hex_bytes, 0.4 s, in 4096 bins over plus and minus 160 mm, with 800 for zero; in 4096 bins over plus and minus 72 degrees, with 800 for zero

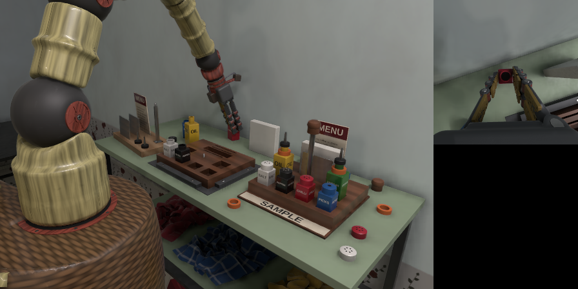R 64 403 1209, 34 92 18, 48 0 -88, 35. Base. Camera 460, 0 37 93, 100 -1 0

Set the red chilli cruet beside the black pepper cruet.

7878AB7017D0803886C46800800800
